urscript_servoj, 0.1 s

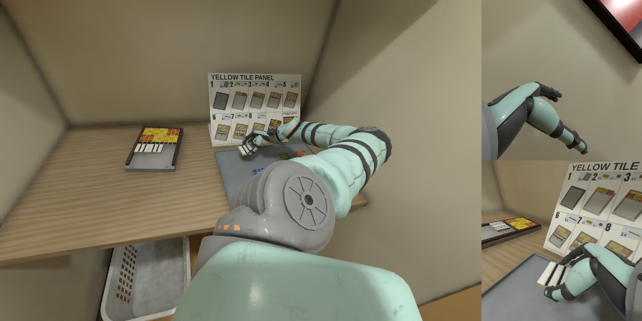R joints -61 59 36 76 -40 41 142, 120 -715 902, 52 37 -77, 57 -82 -1, 29, tips 13 10 104, 13 67 106, 6 37 54. L joints -31 20 -2 129 34 20 58, 347 284 990, 79 -59 17, -55 -80 -25, 81, tips 13 10 103, 18 -89 104, 3 -89 105. Torso joints 269. Base. Head -78 41. Camera 57 -85 1403, 9 -74 -67, -97 -21 9
servoj([-1.0647, 1.0239, 0.6319, 1.3314, -0.6979, 0.7232, 2.4720]) # right
rq_move(162) # right
set_thumb([0.013, 0.010, 0.104]) # right
set_index([0.013, 0.067, 0.106]) # right
set_middle([0.006, 0.037, 0.054]) # right
servoj([-0.5429, 0.3559, -0.0388, 2.2538, 0.5948, 0.3431, 1.0036]) # left
rq_move(0) # left
set_thumb([0.013, 0.010, 0.103]) # left
set_index([0.018, -0.089, 0.104]) # left
set_middle([0.003, -0.089, 0.105]) # left
set_torso([0.269])
set_base([0.000, 0.000, 0.0000])
set_head([-1.3603, 0.7153])

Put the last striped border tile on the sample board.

servoj([-1.0820, 1.1283, 0.5858, 1.4413, -0.6567, 0.4954, 2.6724]) # right
rq_move(208) # right
set_thumb([0.014, 0.023, 0.103]) # right
set_index([0.014, 0.053, 0.103]) # right
servoj([-0.5427, 0.3571, -0.0373, 2.2538, 0.5960, 0.3426, 1.0049]) # left
set_base([0.000, 0.000, -0.0004])
set_head([-1.3589, 0.7157])
